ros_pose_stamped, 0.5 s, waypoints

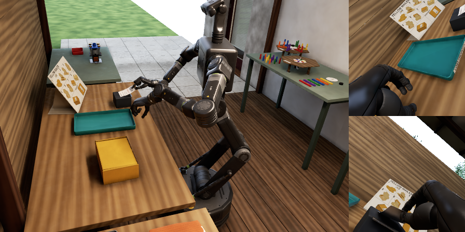R 482 -292 918, 84 26 -47, 45 13 88, 0, tips 15 42 125, 16 54 126, 6 44 70, -10 40 62, -21 39 56. L 418 202 973, 16 -7 -98, -90 39 -18, 25, tips 15 -27 124, 23 -67 125, 6 -67 125, -10 -40 66, -21 -39 59. Base. Camera 349 1570 1728, -8 -87 -48, -100 6 5
right_pose: {position: {x: 0.4818, y: -0.2919, z: 0.9177}, orientation: {x: 0.509, y: 0.688, z: 0.417, w: 0.305}}
right_gripper: {position: 0.0000}
right_thumb: {thumb_x: 0.0147, thumb_y: 0.0422, thumb_z: 0.1247}
right_index: {index_x: 0.0163, index_y: 0.0536, index_z: 0.1258}
right_middle: {middle_x: 0.0063, middle_y: 0.0436, middle_z: 0.0698}
right_ring: {ring_x: -0.0096, ring_y: 0.0404, ring_z: 0.0620}
right_little: {little_x: -0.0210, little_y: 0.0391, little_z: 0.0559}
left_pose: {position: {x: 0.4181, y: 0.2022, z: 0.9727}, orientation: {x: -0.547, y: 0.833, z: -0.075, w: 0.048}}
left_gripper: {position: 0.0249}
left_thumb: {thumb_x: 0.0147, thumb_y: -0.0268, thumb_z: 0.1243}
left_index: {index_x: 0.0234, index_y: -0.0668, index_z: 0.1253}
left_middle: {middle_x: 0.0059, middle_y: -0.0666, middle_z: 0.1251}
left_ring: {ring_x: -0.0097, ring_y: -0.0399, ring_z: 0.0657}
left_little: {little_x: -0.0214, little_y: -0.0393, little_z: 0.0595}
base: {forward: 0.0000, left: 0.0000, turn_left: 0.000}

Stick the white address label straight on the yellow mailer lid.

right_pose: {position: {x: 0.4736, y: -0.2944, z: 0.9734}, orientation: {x: 0.513, y: 0.687, z: 0.414, w: 0.307}}
right_thumb: {thumb_x: 0.0154, thumb_y: 0.0486, thumb_z: 0.1225}
right_index: {index_x: 0.0172, index_y: 0.0473, index_z: 0.1235}
right_middle: {middle_x: 0.0063, middle_y: 0.0436, middle_z: 0.0663}
right_ring: {ring_x: -0.0096, ring_y: 0.0409, ring_z: 0.0602}
right_little: {little_x: -0.0212, little_y: 0.0402, little_z: 0.0543}
left_pose: {position: {x: 0.4178, y: 0.2028, z: 0.9728}, orientation: {x: -0.548, y: 0.832, z: -0.078, w: 0.042}}
left_gripper: {position: 0.0246}
left_thumb: {thumb_x: 0.0148, thumb_y: -0.0268, thumb_z: 0.1243}
left_index: {index_x: 0.0235, index_y: -0.0673, index_z: 0.1254}
left_middle: {middle_x: 0.0069, middle_y: -0.0667, middle_z: 0.1251}
left_ring: {ring_x: -0.0098, ring_y: -0.0399, ring_z: 0.0656}
left_little: {little_x: -0.0218, little_y: -0.0395, little_z: 0.0590}
base: {forward: 0.0002, left: 0.0006, turn_left: 0.000}
